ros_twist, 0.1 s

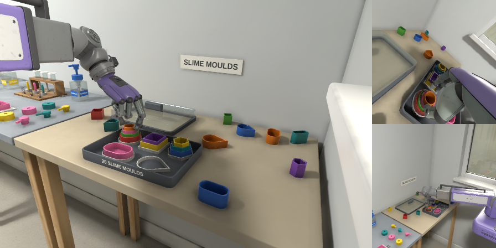R 615 90 61, 3 1 -100, 11 -99 0, 39, tips 15 21 122, 24 75 123, 6 74 123, -8 29 71, -17 30 63. Base. Camera 183 -323 293, 82 44 -37, 49 -87 3

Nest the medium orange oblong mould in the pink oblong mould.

twist: {linear: {x: 0.072, y: -0.109, z: 0.057}, angular: {x: 0.00, y: 0.00, z: 0.00}}
gripper: {position: 0.049}
thumb: {thumb_x: 0.000, thumb_y: 0.000, thumb_z: 0.000}
index: {index_x: 0.000, index_y: 0.000, index_z: 0.000}
middle: {middle_x: 0.000, middle_y: 0.000, middle_z: 0.000}
ring: {ring_x: 0.002, ring_y: 0.002, ring_z: 0.014}
little: {little_x: 0.000, little_y: 0.000, little_z: 0.000}
cmd_vel: {linear: {x: 0.000, y: 0.000}, angular: {z: 0.00}}
